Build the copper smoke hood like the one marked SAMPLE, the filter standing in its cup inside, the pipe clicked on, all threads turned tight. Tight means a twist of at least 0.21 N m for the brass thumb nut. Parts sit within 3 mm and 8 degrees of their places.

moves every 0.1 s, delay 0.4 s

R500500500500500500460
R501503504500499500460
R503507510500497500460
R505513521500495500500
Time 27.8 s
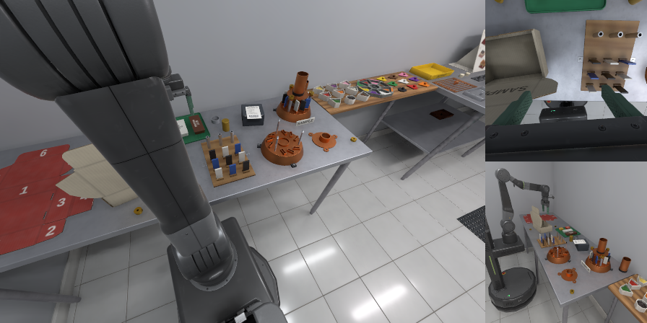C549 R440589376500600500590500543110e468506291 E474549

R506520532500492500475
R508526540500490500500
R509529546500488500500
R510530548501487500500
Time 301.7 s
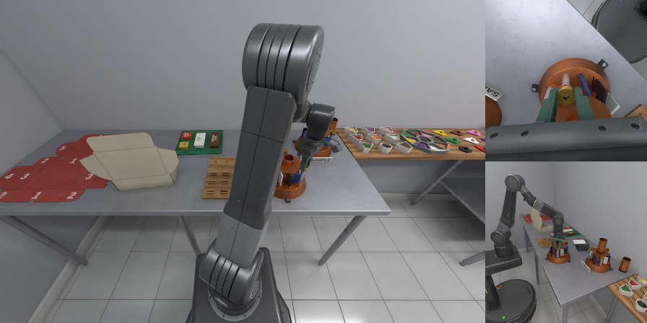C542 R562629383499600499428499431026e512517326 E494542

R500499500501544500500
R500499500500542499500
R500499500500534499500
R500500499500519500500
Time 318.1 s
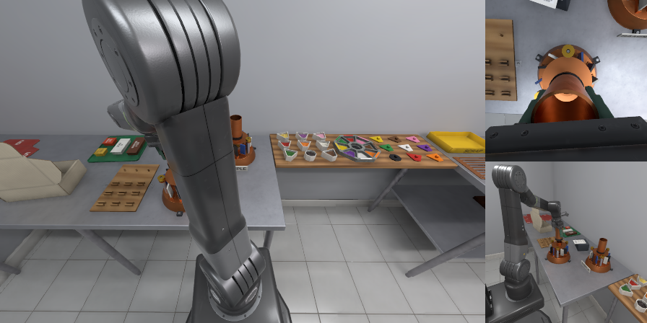C542 R434608377498598517599500511059e480509298 E494542

R501506500
R501509499
R501512499
R500513500
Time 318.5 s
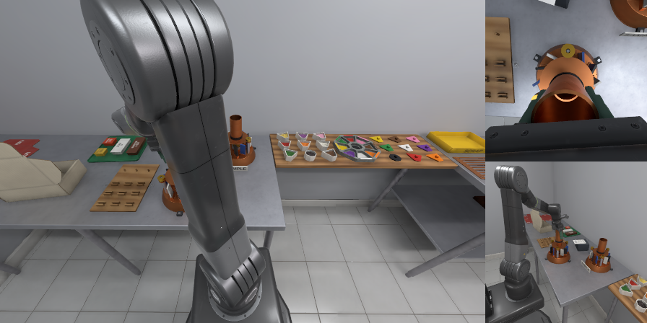C542 R434613377498598517599500511059e478509300 E494542

R501512500
R501507500
hold
hold
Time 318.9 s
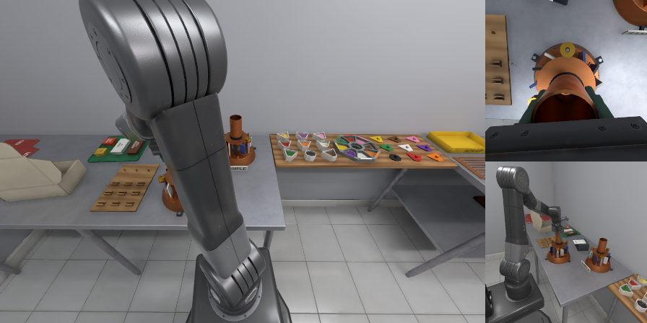C542 R434618377498598517599500511059e477510302 E494542

R501500500500500500510
R501500499500500500508
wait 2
R500500500499500500500
R500502500495500499500
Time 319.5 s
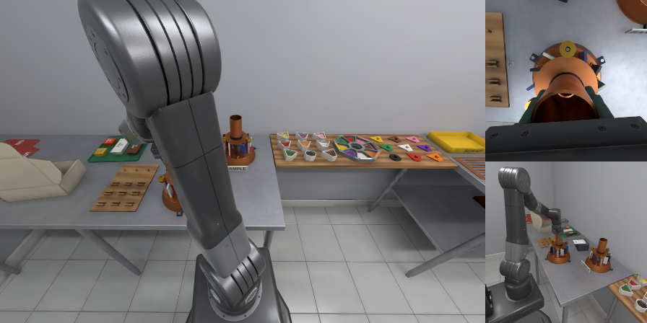C542 R434621377498598517599500511059e475510303 E494542

R500503499490500499500
R501504499489500499500
R501503499490500499500
R501501499494500499500
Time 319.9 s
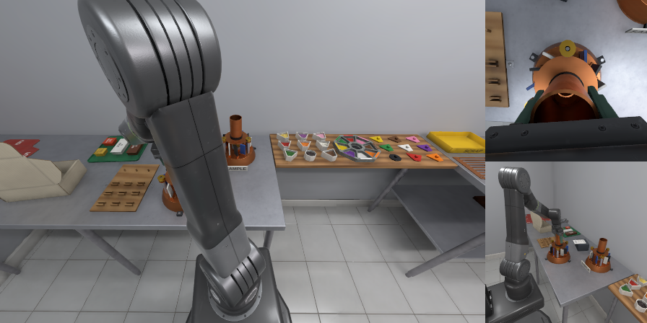C542 R434621377498599517599500511067e475510303 E494542

R501500500498500500500
R501499499
R501499499500500500483
hold
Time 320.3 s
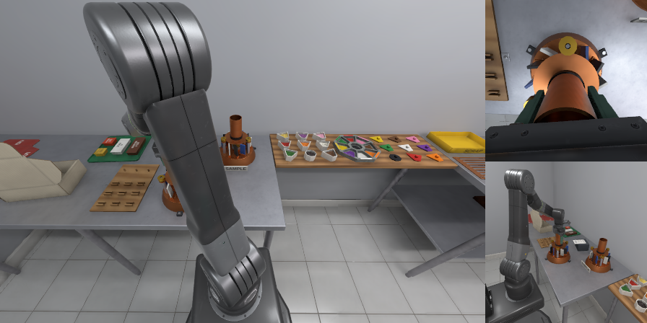C542 R434623377500600501599500511067e471512309 E494542

hold
hold
hold
hold
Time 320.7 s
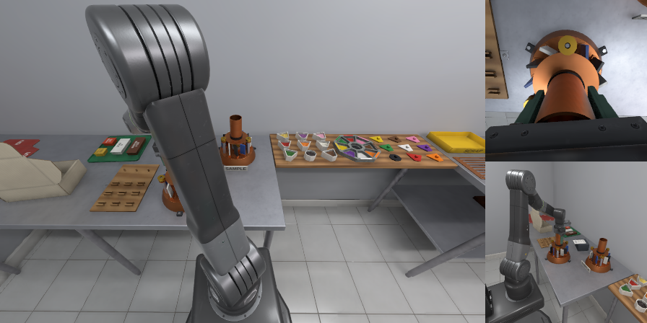C542 R434623377500600500599500511067e471512310 E494542

hold
R501503499
R501507499
R501511499
R501514500
R501518500
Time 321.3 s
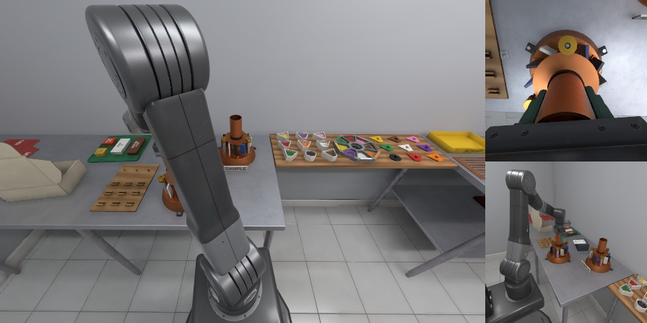C542 R434623377500600500599500511059e471512310 E494542

R501520500
R501520499
hold
hold
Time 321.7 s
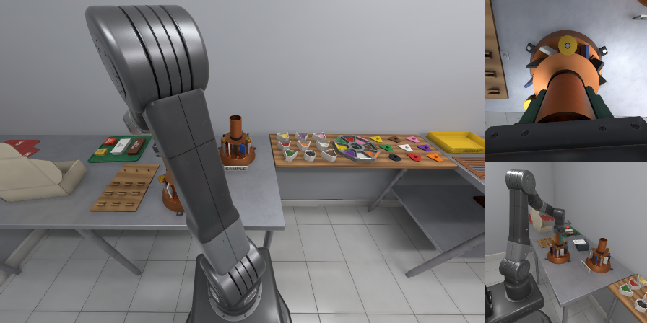C542 R434623378500600500599500511059e471512311 E494542

R501514499
R501508499
R501503499
R501499499
R501498499
hold
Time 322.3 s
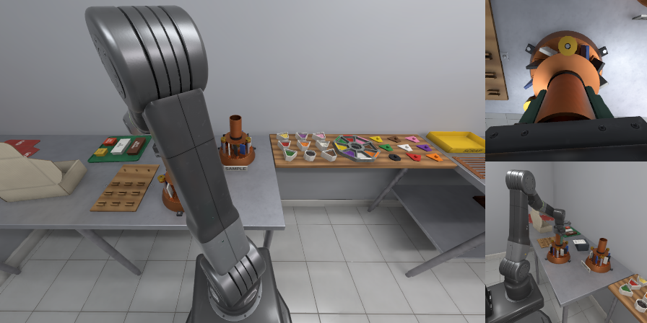C542 R434623378500600501599500511059e470512311 E494542

hold
R501498499499500500510
R501498499499500500509
hold
